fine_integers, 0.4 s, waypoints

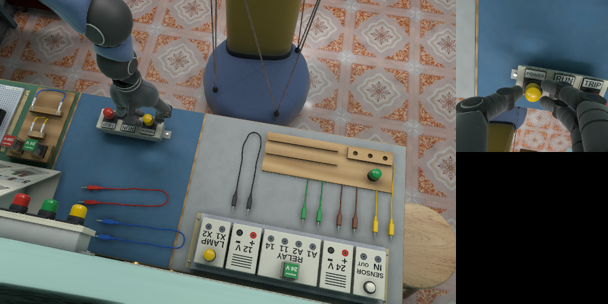R 616 -293 84, 0 0 -100, 1 -100 0, 27, tips 0 -26 177, 15 24 178, -15 24 178. Base. Camera 1008 -26 949, -34 -5 -94, -9 100 -2
61576,-29279,8407,31414,157,-30,2709,0,-2577,17686,1517,2358,17751,-1517,2406,17770,0,0,0

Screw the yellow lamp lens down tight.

61394,-29250,8465,29254,11478,-55,1554,0,-1820,17686,1517,1958,17851,-1517,1860,17793,3,4,5
